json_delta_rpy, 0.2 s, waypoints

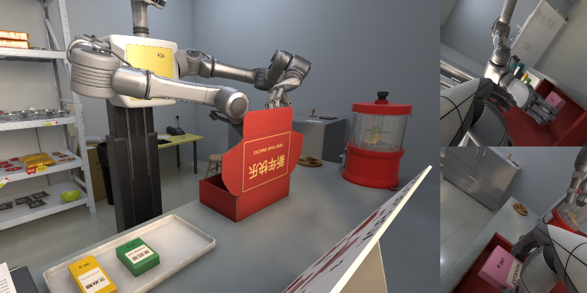R 629 44 906, 0 0 -100, 6 100 0, 51, tips 13 15 134, 25 82 135, 7 82 135, -11 82 131. L 659 159 1050, 31 -28 -91, 14 96 -24, 79, tips 11 -4 134, 25 -98 135, 6 -99 135, -12 -99 131. Base. Camera 1089 -572 1165, -68 69 -25, 71 70 0

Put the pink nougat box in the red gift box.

{"right": {"position": {"x": 6.0, "y": -0.3, "z": -22.0}, "rotation": {"roll": 0.0, "pitch": 0.1, "yaw": 0.5}, "grip": 0.35, "thumb": {"thumb_x": -1.0, "thumb_y": 12.0, "thumb_z": -0.9}, "index": {"index_x": -0.6, "index_y": -6.9, "index_z": -1.0}, "middle": {"middle_x": -0.2, "middle_y": -3.8, "middle_z": -1.2}, "ring": {"ring_x": 0.0, "ring_y": -2.5, "ring_z": -0.8}}, "left": {"position": {"x": -0.1, "y": -0.1, "z": 0.0}, "thumb": {"thumb_x": 0.2, "thumb_y": -0.6, "thumb_z": -0.2}, "index": {"index_x": 0.0, "index_y": -0.1, "index_z": 0.0}, "middle": {"middle_x": 0.0, "middle_y": -0.4, "middle_z": 0.0}, "ring": {"ring_x": 0.0, "ring_y": -0.1, "ring_z": 0.0}}}
